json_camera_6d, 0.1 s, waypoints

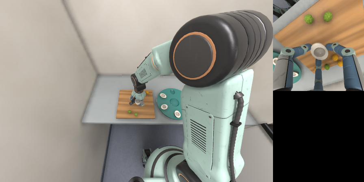R 13 79 689, -1 58 82, -48 -72 50, 42, tips 0 -28 146, 25 15 147, -26 15 146. Base. Head 0 54. Camera 642, 0 -58 -81
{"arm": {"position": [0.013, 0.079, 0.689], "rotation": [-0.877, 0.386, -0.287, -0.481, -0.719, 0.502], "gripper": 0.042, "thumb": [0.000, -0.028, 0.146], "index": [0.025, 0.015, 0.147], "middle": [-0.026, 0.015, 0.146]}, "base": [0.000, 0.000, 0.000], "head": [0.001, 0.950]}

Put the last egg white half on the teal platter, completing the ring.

{"arm": {"position": [0.061, 0.062, 0.701], "rotation": [-0.889, 0.372, -0.266, -0.457, -0.726, 0.513], "gripper": 0.029, "thumb": [0.000, -0.025, 0.145], "index": [0.018, 0.010, 0.144], "middle": [-0.020, 0.012, 0.145]}, "base": [0.000, 0.000, 0.000], "head": [-0.002, 0.950]}
